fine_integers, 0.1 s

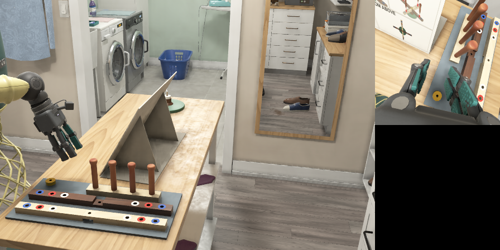R 540 -410 122, 44 -3 -90, -9 -100 -1, 45. Camera 891 -1576 715, 2 92 -40, 100 -1 1
54040,-41018,12207,30465,-1339,7137,4541

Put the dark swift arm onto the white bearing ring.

54602,-46335,11675,30350,-1618,7002,4542
